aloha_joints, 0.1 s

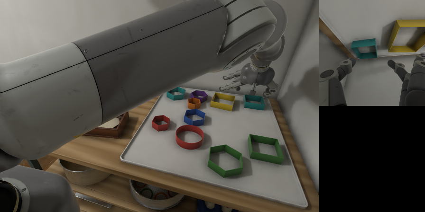R joints 55 71 43 51 -47 42 -109, 795 -496 88, 56 -15 -82, 28 96 2, 92, tips 0 -59 176, 30 121 160, 0 57 178, -30 122 159. Torso joints 749. Base. Camera 15 -272 458, 82 21 -53, 24 -97 -2
[0.964, 1.231, 0.749, 0.890, -0.828, 0.732, -1.905, 0.60, 0.000, -0.059, 0.176, 0.030, 0.121, 0.160, 0.000, 0.057, 0.178, -0.030, 0.122, 0.159, 0.749, 0.000, 0.000, 0.000]

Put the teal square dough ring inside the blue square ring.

[0.944, 1.320, 0.780, 0.743, -0.820, 0.779, -2.023, 0.61, 0.000, -0.059, 0.176, 0.030, 0.125, 0.156, 0.000, 0.057, 0.178, -0.030, 0.126, 0.156, 0.749, 0.000, 0.000, 0.000]
